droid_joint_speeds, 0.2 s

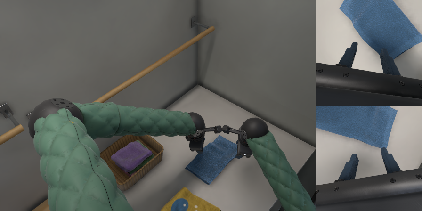R joints 8 -2 -9 105 -4 -93 -56, 725 -134 107, 33 1 -94, 86 -43 29, 52. L joints 84 23 -124 90 71 -37 -36, 789 4 105, 20 -25 -95, -87 41 -29, 52. Torso joints 935. Base. Camera 130 243 1037, 71 -9 -70, -21 -97 -10

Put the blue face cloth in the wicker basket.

[0.02, -0.20, 0.14, -0.07, -0.07, -0.09, 0.36, 0.51, -0.03, -0.12, 0.07, -0.32, 0.98, -0.16, -1.30, 0.51, 0.001, 0.000, 0.000, 0.00]
